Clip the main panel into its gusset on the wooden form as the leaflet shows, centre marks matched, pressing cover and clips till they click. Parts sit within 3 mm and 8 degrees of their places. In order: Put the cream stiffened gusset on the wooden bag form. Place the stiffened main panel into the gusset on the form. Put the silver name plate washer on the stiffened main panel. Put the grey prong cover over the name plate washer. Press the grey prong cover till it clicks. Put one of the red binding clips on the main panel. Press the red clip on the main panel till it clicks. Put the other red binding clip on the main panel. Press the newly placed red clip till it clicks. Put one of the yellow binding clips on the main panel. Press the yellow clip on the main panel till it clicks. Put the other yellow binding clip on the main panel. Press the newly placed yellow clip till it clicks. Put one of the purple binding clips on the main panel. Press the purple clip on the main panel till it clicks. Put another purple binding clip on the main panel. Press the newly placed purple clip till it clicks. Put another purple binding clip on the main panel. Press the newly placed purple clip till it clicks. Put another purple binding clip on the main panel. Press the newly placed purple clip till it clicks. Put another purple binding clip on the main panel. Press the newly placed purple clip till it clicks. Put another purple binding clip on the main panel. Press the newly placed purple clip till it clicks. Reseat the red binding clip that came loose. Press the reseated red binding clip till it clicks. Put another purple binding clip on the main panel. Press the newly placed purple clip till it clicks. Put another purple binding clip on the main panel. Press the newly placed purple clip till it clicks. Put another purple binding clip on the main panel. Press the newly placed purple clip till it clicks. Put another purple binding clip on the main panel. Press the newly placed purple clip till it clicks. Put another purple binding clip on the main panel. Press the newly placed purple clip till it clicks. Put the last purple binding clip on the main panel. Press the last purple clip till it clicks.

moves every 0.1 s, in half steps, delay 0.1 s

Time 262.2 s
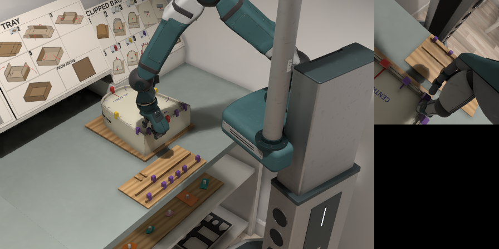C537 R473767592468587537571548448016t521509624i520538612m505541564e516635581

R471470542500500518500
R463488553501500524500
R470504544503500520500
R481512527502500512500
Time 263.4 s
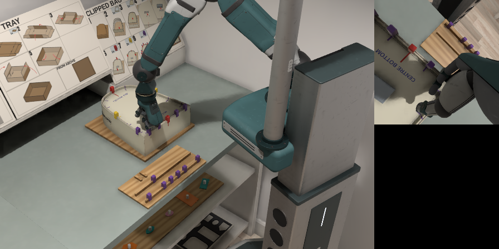C537 R465766603454580539561560448014t521509624i520538612m506538561e518634586

R498526502m499504507
Rm498505506
Rm498506505
hold
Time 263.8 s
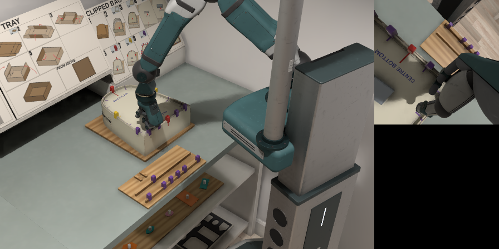C537 R465766603455580539562559448014t521509624i520538612m505538559e517634586

R499522504t500501500m500501502
R499508506m501500503
R501492504m501499503
R518474496m501499503
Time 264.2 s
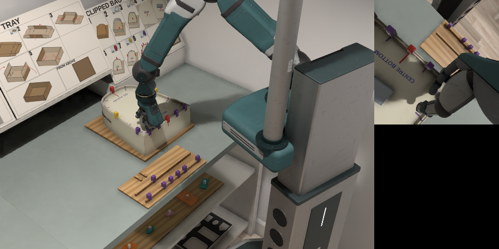C537 R465766603455581539562559448014t521509624i520538612m505538558e517634586

R542462482500500500500m501500503
R576470464499500496500m500501502
R602494450499500492500m500502502
R614518445499500490500
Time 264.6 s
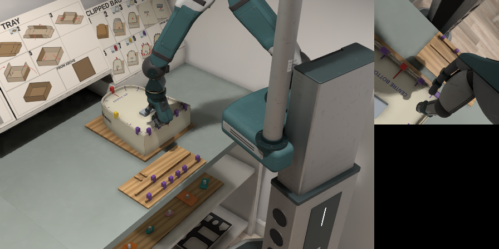C537 R474760599456581539562559448013t521510624i520538612m506538562e524627584

R614536447501500490500m500501502
R606556450501500490500
R599570453501500490500
R589574458501500490500
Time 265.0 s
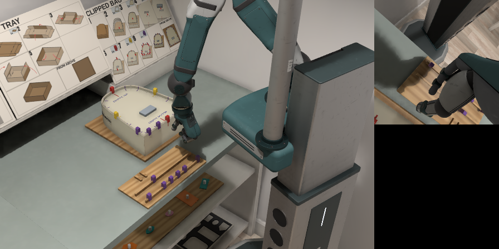C537 R497767588461583539565555448014t521510624i520538612m506540564e527625578

R576568468501500492500
R548554482501500496500
R524538495
R506520501
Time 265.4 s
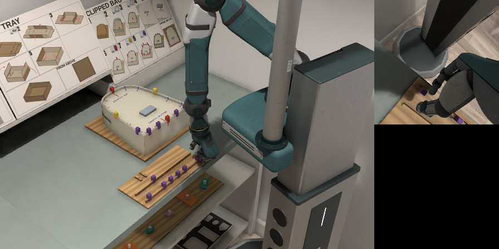C537 R513782580465585540568552449014t521510624i520538612m506540564e516634572

R503508504
hold
hold
R499510504500498498500
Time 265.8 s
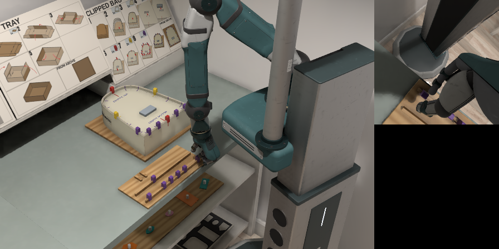C537 R513784580465585540568552449014t521510624i520538612m506540564e514637572

R499520504
R501526504
R500524502
R502514500
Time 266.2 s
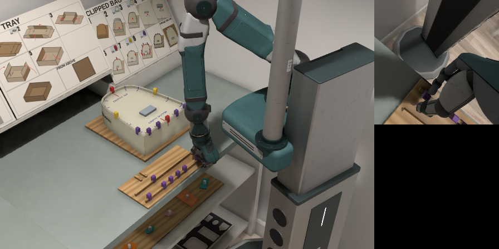C537 R513788581466585539569551449014t521510624i520538612m506540564e511640572

R500504500
hold
hold
Rt499507500
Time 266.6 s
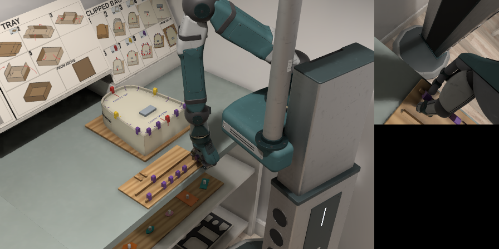C537 R513789581466585539569551449014t521510624i520538612m506540564e510642572

hold
Ri500501500
Rt499504501i500501501
Rt500504500
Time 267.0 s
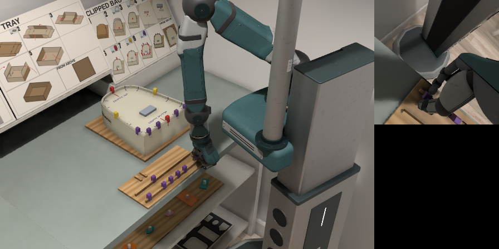C537 R513789581466585539569551449010t520514624i520539612m506540564e510642572

Rt502504501i500499500
Ri500498499
Rt502504501i500497498
Ri500496497
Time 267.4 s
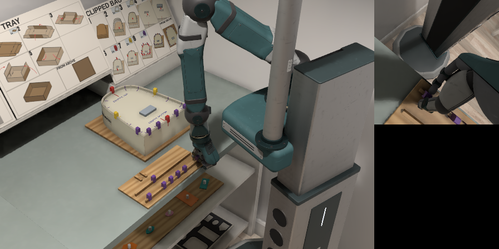C537 R513789581466585539569551449009t521515625i520539613m506540564e510642572

hold
hold
hold
R500494502
R500484502
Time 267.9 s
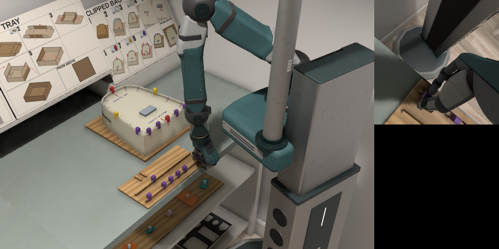C537 R513789581466585539569551449009t522515626i520538612m506540564e510642572

R500472502
R497460504500502500500t498504499i500500499
R490446517502520502500t497504499
R482432533504542503500
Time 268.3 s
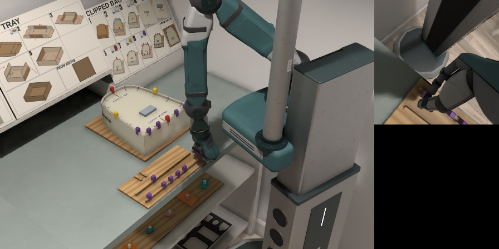C537 R513782582466585540568552448008t521516626i520539612m506540564e514636573

R474418548504560503500t500505499i500499500
R465412559507572505500t502505499i500497499
R459420574507578505500i500497499
R455438589505580505500
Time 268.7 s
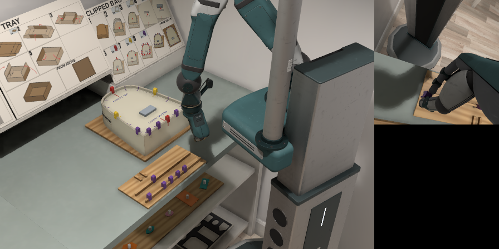C537 R508765593484583554537556426007t521518625i520539612m506540564e528624580

R453464603505578505500
R452488611505574505500
R452504613504572503500
R454514613504570503500
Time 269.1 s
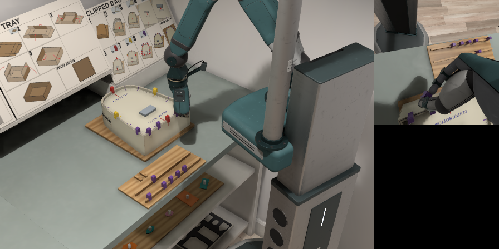C537 R499759616513581558492559420007t521518625i520539612m506540564e533622591

R461522604505564505500
R467526587505554505500
R481528553503532504500
R491528523
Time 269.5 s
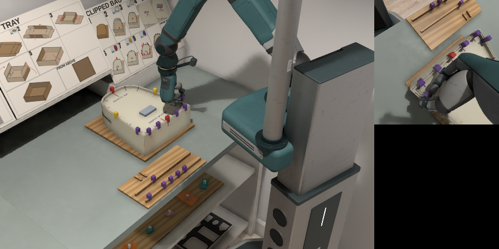C537 R494762634534580550460560431007t521518625i520539612m506540564e528630604

R497518504
R500506500500500502500
hold
hold
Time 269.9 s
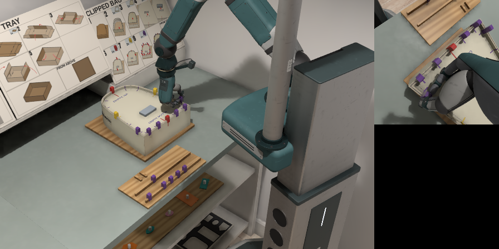C537 R493766637536580549456560433007t521518625i520539612m506540564e526633607

R498502500500504500500
R498504502500508500500
R500506502500510502500
R500508502
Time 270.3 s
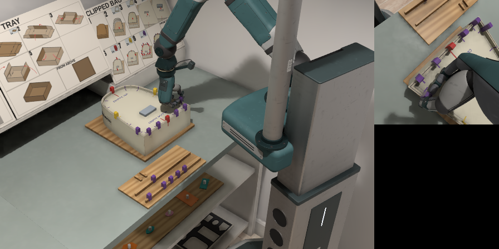C537 R492766637537580547454560435007t521518625i520539612m506540564e525634607

R502508502500502500500
R503508504
hold
R500502500
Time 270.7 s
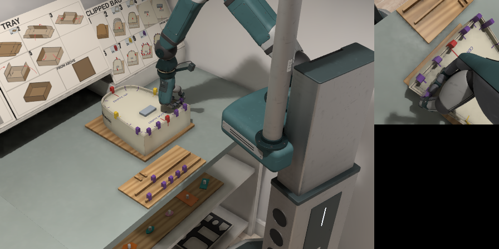C537 R493768637538580547452560436007t521518625i520539612m506540564e525635608

hold
hold
Rt502492500i500499499
Rt504490500
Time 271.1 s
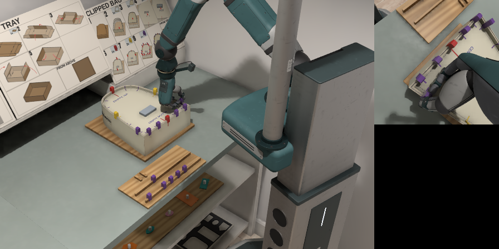C537 R493768637538580547452560436007t521517625i520539612m506540564e525635608

Rt504490499i500498498
Rt501491499i500499499
Rt498496500i500500501
Rt496500501i500501501
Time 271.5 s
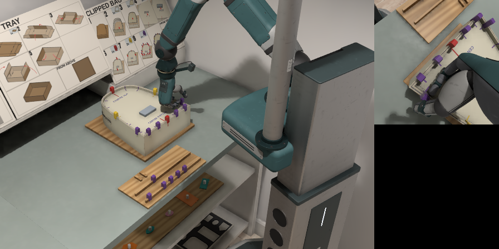C537 R493768637538580547452560436017t525507624i520537611m506540564e525635608

Rt497503501
hold
hold
R498488498t500502499
R500476500
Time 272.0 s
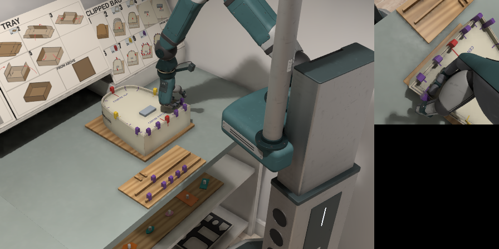C537 R493768637538580547452560436017t521507625i520538612m506540564e525635608

R511464509
R529464518500498500500
R547476532498494498500
R556492541498492498500
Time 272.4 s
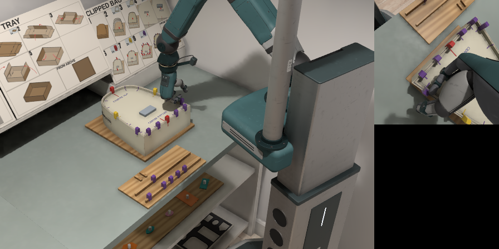C537 R495762639537580547453560436015t521509624i520538612m506540564e529631607

R545506534498494498500
R527514521
R511518507
R502518502
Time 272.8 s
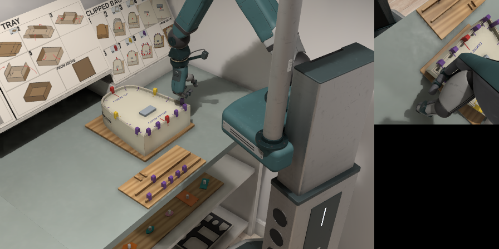C537 R504762646536580548456560433015t521509624i520538612m506540564e533630611

R500516500
R502516498
R502518498m499501501
R502522500m499503502
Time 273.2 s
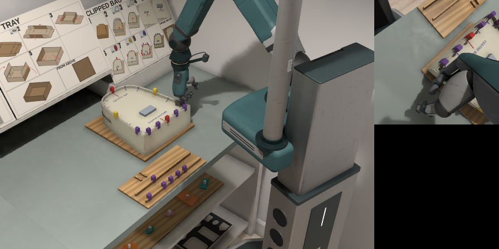C537 R504765646536580548456560433015t521509624i520538612m506539562e532631612

R504524499m499505505
R504526499
R506526499m500504507
Rm500503508
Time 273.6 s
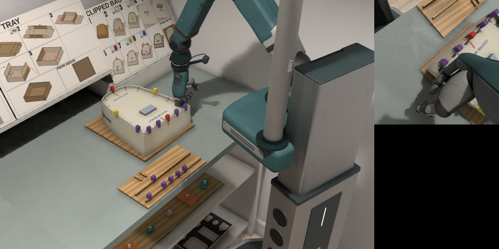C537 R504766646535580549455560434015t521509624i520538612m505539559e531632613

Rm501502508
Rm501501509
hold
R504522501
R504518501m500505506
R504512501m499506505
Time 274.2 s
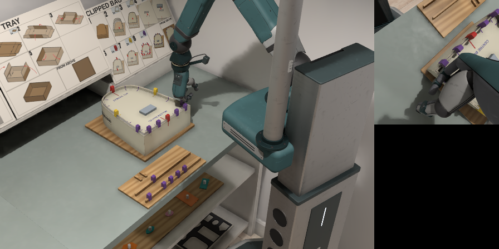C537 R504766646535580549455560434013t521509624i520538612m506536561e532632612

R504508501497500496500m498507504
R504506499m498507504
R504502497m498506505
R504500497m499503507
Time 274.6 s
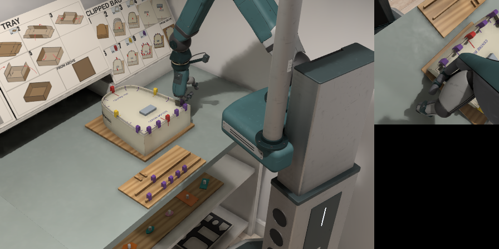C537 R504765646536580548456560433016t521509624i520538612m505542561e532631612

R504498497m501501509
R501494496m502499508
R499488496m503498506
R499480496m503495501
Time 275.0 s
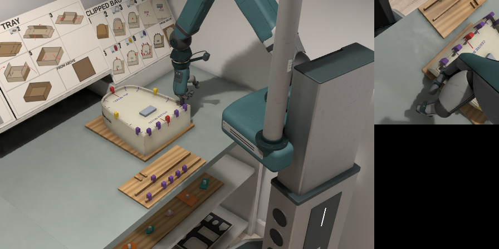C537 R505764646536580548456560433016t521509624i520538612m505542568e533631612

R500474498m501497495
R500482500m499500494
R500492500m498502495
hold
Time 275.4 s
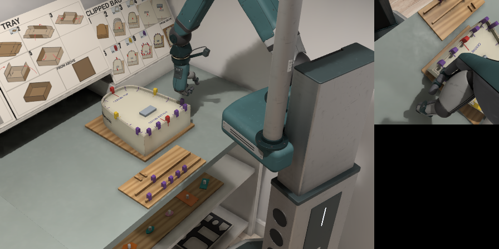C537 R505759646536580548456560433015t521509624i520538612m507540566e535628610

hold
R488500500500492500500
R472502502500484500500
R448502503498468498500
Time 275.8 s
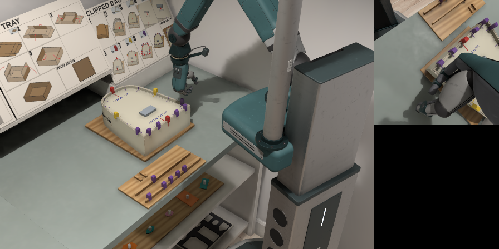C537 R503759646535580549459560431015t521509624i520538612m506540564e535628610

R426502504498454498500
R406502504496442499500
R394502508496434499500
R388500511494430499500
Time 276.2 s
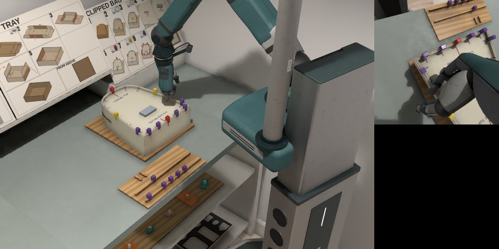C537 R486760647517581556485558420015t521509624i520538612m506540564e528633609

R389500513494430499500
R391502514494432499500
R391502516494432499500
R389500519492430501500
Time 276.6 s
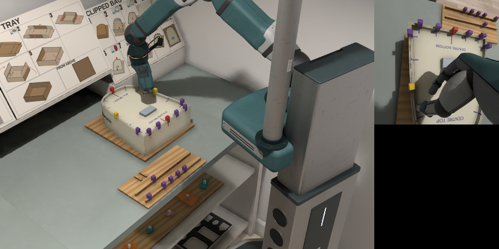C537 R465760649494583555522555419015t521509624i520538612m506540564e517644610

R389500519492432501500
R399502517492438501500
R416504517494446501500
R445512511496464503500
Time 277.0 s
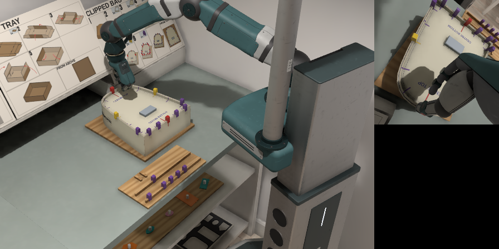C537 R440760653469587539561549438015t521509624i520538612m506540564e508660611

R472518506498484502500
R490514501
hold
hold
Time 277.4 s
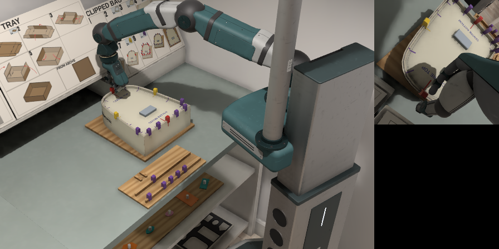C537 R434763654465587533568549445015t521509624i520538612m506540564e504670612

hold
R501510504500498500500
R501522506
R501528504
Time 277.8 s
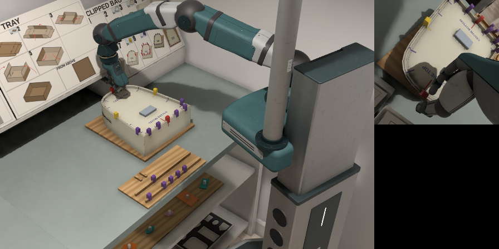C537 R434764654464587533568549445015t521509624i520538612m506540564e504670613

R500526502
R500516500
hold
hold
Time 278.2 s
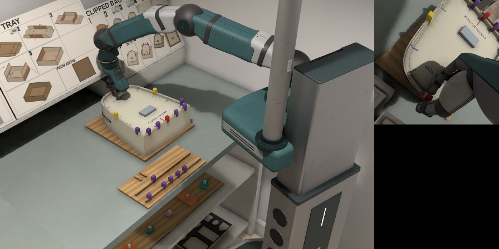C537 R434769655464587533568549445015t521509624i520538612m506540564e503674613

hold
Rt499507500
hold
Rt499507500
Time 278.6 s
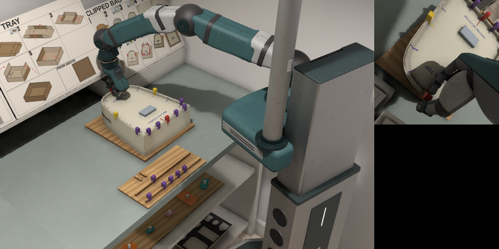C537 R434769655464587533568549446014t521510624i520538612m506540564e503674613

Rt500506500
Rt499504501
Rt501504501
Ri500499499
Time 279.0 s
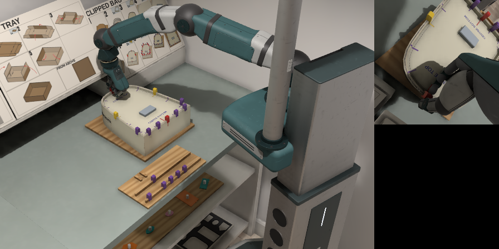C537 R434769655464587533568549446009t520516625i520539612m506540564e503673613

Ri500498499
Rt502505500
Ri500497498
hold
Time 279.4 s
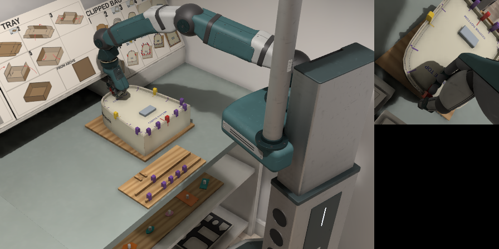C537 R434769655464587533568549446009t521516626i520539612m506540564e503673613

hold
R500498500
R500494500
R500492500
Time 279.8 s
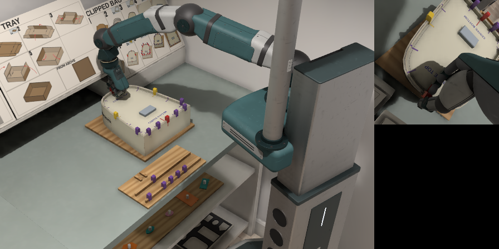C537 R434768655464587533568549446008t522516626i520538612m506540564e503673613

R502492500
hold
R500498502
hold
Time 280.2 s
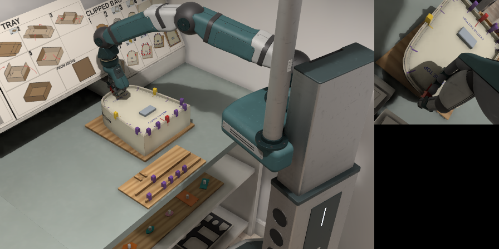C537 R434767655464587533568549446008t522517626i520539612m506540564e504672613

R500500500
hold
R500498500
R502492500
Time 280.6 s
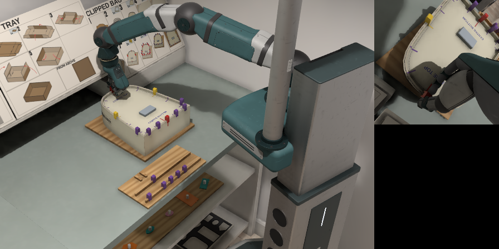C537 R434767655464587533568549446008t522516626i520539612m506540564e504672613

R504484497
R504478497
R502478498
hold
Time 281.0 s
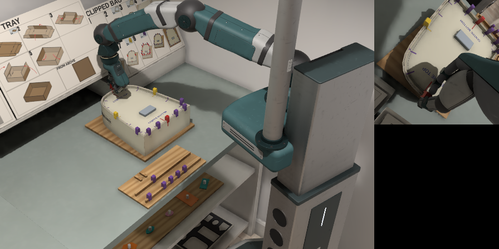C537 R434764654464587533568549446008t522517626i520539612m506540564e504670613

hold
hold
R498500500500504500500
R496502501502506500500
R498506500
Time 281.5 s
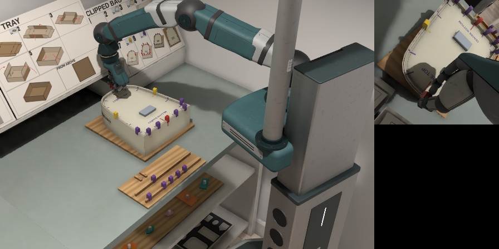C537 R434763654465587534568549445008t522517626i520539612m506540564e504669613

R500512500500502500500
R500514500
R498514500
R498512500
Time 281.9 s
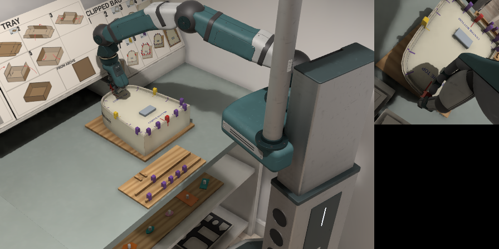C537 R434765654465587535567549444008t522517626i520539612m506540564e504671613

R500510500
hold
hold
hold
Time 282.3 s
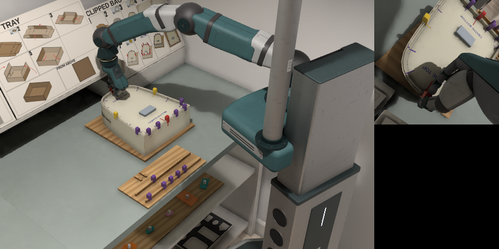C537 R434767654465587535567549444008t522517626i520539612m506540564e503672613

Rt502490499i500499499
Rt504490500
Rt504490499i500498499
Rt499492499i500499500
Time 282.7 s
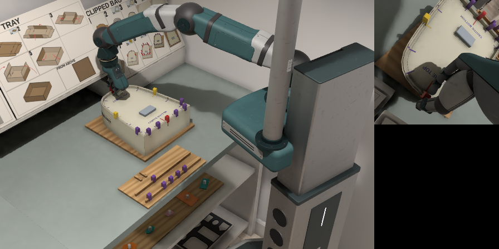C537 R434767654465587535567549444014t524510625i520538611m506540564e503672613

Rt496497500i500500501
Rt496500500
Rt497502500i500501500
Rt499502500
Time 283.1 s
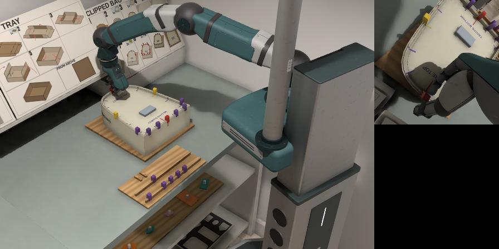C537 R434767654465587535567549444020t522504625i520537612m506540564e503672613

Rt499502500
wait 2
R502488500t500502499
R504478499500504500500
R506474503504520501500t500501500
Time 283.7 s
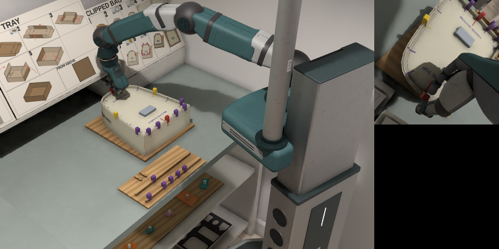C537 R434765654465587535566549444016t521508624i520538612m506540564e504672613

R507478509506542501500
R510486513508564501500
R510494515510580503500
R512496513511588505500
